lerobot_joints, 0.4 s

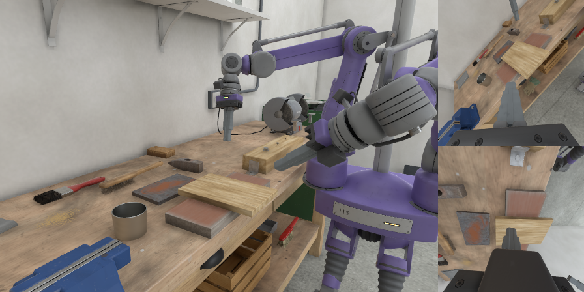R joints 55 -12 99 26 83 123, 258 -422 162, 31 14 -94, -2 99 15, 0. L joints -13 29 93 53 87 50, 507 -137 195, -19 -79 -59, -73 51 -45, 0. Torso joints 291. Camera 1052 70 389, -81 -53 -26, -55 83 1
{"right_j1.pos": 55.0, "right_j2.pos": -11.9, "right_j3.pos": 98.6, "right_j4.pos": 26.1, "right_j5.pos": 82.6, "right_j6.pos": 123.1, "right_grip.pos": 0, "left_j1.pos": -12.5, "left_j2.pos": 29.0, "left_j3.pos": 92.6, "left_j4.pos": 52.6, "left_j5.pos": 86.6, "left_j6.pos": 50.0, "left_grip.pos": 0, "t1.pos": 291.5}

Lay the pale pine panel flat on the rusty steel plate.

{"right_j1.pos": 38.7, "right_j2.pos": -15.0, "right_j3.pos": 101.0, "right_j4.pos": 8.6, "right_j5.pos": 73.2, "right_j6.pos": 139.7, "right_grip.pos": 0, "left_j1.pos": -20.8, "left_j2.pos": 35.6, "left_j3.pos": 94.0, "left_j4.pos": 49.1, "left_j5.pos": 83.6, "left_j6.pos": 38.1, "left_grip.pos": 1, "t1.pos": 291.4}
